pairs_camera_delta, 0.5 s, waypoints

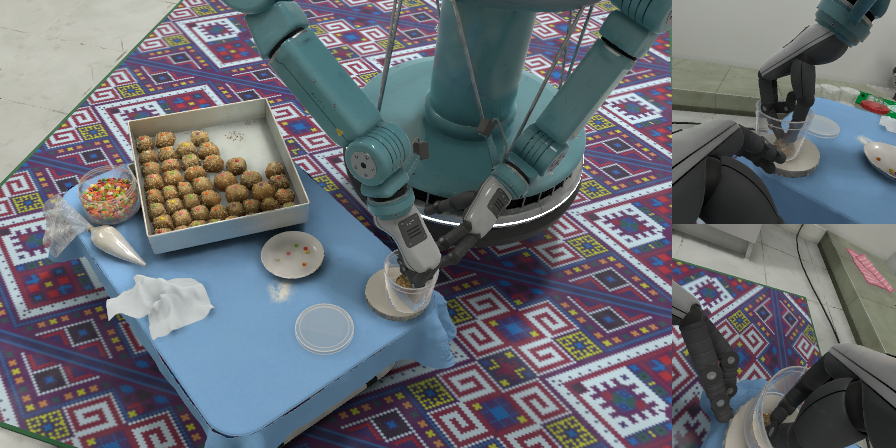R 112 75 1047, -7 50 86, 54 75 -39, 0, tips 15 38 125, 16 56 125, 6 44 71. L 154 15 1120, -78 36 51, 12 -71 69, 95, tips 15 8 124, 21 -102 125, 4 -102 126. Camera 851, 2 -70 -72

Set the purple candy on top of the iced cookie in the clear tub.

R: position x=+0 y=+0 z=+0 rotation rx=+0.0 ry=+0.0 rz=+0.0 grip=+1 thumb thumb_x=+0 thumb_y=-2 thumb_z=+0 index index_x=+0 index_y=+2 index_z=+0 middle middle_x=+0 middle_y=+0 middle_z=+0 | L: grip=-1 thumb thumb_x=+0 thumb_y=+0 thumb_z=+1 index index_x=+0 index_y=+0 index_z=+0 middle middle_x=+0 middle_y=+1 middle_z=+0
